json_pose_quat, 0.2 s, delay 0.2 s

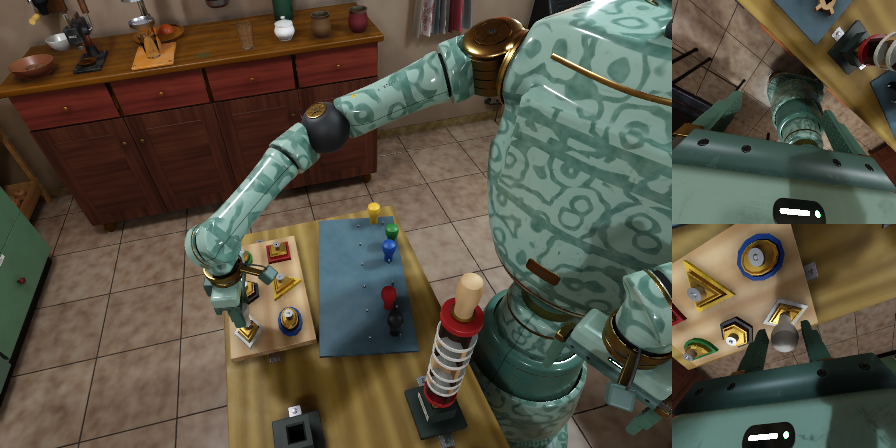R 573 -375 101, -1 0 -100, 58 81 -1, 46. L 282 157 220, 4 0 -100, 0 -100 0, 110. Base. Camera 687 140 810, -42 -58 -70, -78 63 -6
{"right": {"position": [0.573, -0.375, 0.101], "rotation": [0.004, -0.306, -0.952, 0.001], "gripper": 0.046}, "left": {"position": [0.282, 0.157, 0.220], "rotation": [0.000, 1.000, 0.000, 0.018], "gripper": 0.110}, "base": [0.000, 0.000, 0.000]}

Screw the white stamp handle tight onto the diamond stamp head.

{"right": {"position": [0.573, -0.376, 0.101], "rotation": [0.002, -0.102, -0.995, -0.002], "gripper": 0.000}}
